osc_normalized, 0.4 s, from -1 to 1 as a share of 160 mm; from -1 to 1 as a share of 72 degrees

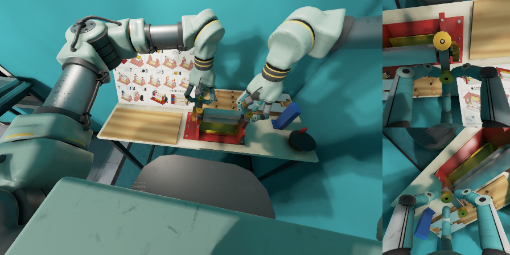R 435 -146 163, 0 0 -100, 92 39 0, 37, tips 0 -26 147, 23 13 147, -22 13 147. L 488 43 141, -1 0 -100, -47 88 0, 20, tips 0 19 132, 15 -8 132, -16 -9 132. Base. Camera 97 12 514, 56 10 -83, 18 -98 0

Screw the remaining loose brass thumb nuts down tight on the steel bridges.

[0.000, 0.001, -0.032, 0.000, 0.000, 0.000, 0.49, 0.000, 0.000, 0.000, 0.000, 0.000, 0.000, 0.000, 0.000, 0.000, -0.004, -0.003, -0.003, 0.000, 0.000, 0.000, 0.93, 0.000, 0.000, 0.000, 0.000, 0.000, 0.000, 0.000, 0.000, 0.000, 0.000, 0.000, 0.000]
